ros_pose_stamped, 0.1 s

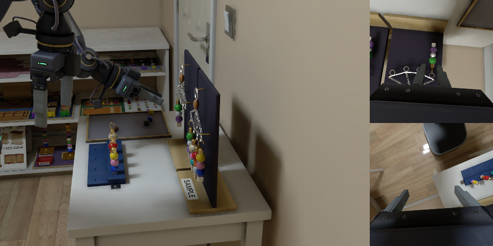R 376 -312 268, -11 2 -99, 30 95 -2, 110. L 615 44 153, 87 1 -50, -1 100 0, 26. Base. Camera 486 -1196 594, 15 91 -38, 99 -16 0
right_pose: {position: {x: 0.3764, y: -0.3116, z: 0.2680}, orientation: {x: -0.154, y: -0.986, z: 0.001, w: 0.058}}
right_gripper: {position: 0.1100}
left_pose: {position: {x: 0.6153, y: 0.0445, z: 0.1530}, orientation: {x: -0.004, y: 0.865, z: 0.004, w: 0.501}}
left_gripper: {position: 0.0261}
base: {forward: 0.0000, left: 0.0000, turn_left: 0.000}

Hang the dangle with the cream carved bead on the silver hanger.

right_pose: {position: {x: 0.3765, y: -0.3117, z: 0.2680}, orientation: {x: -0.154, y: -0.986, z: 0.001, w: 0.058}}
left_pose: {position: {x: 0.5698, y: 0.0317, z: 0.1443}, orientation: {x: 0.000, y: 0.866, z: 0.002, w: 0.501}}
base: {forward: 0.0002, left: 0.0000, turn_left: -0.001}
